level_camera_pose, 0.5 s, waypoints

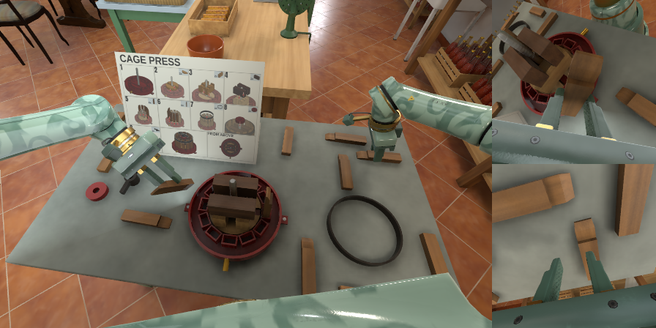R 399 538 423, 30 95 -4, 15 0 99, 35. L -183 469 277, 64 68 -36, -77 56 -32, 29. Base. Camera 592, 0 82 58, 100 0 0
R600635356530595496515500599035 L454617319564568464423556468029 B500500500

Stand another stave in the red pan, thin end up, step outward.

R608637362554584493514499599035 L468617328567557451436510424019
